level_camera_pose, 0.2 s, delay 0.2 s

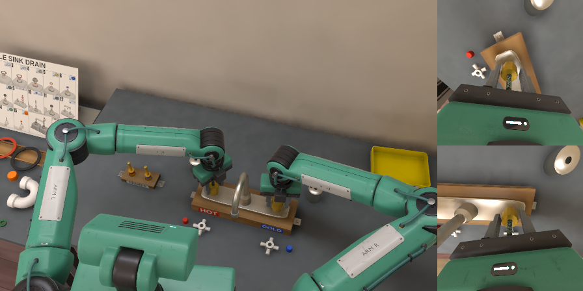R 141 1177 703, -1 100 1, 100 1 -9, 43. L -50 1176 765, -1 100 0, 79 1 61, 43. Base. Camera 1260, -2 79 62, 100 3 0
R535794426499600501600501491043 L487794441499600500579501561043 B500500500

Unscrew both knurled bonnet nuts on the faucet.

R535794426499600502557502418043 L487794441499600501598501479043
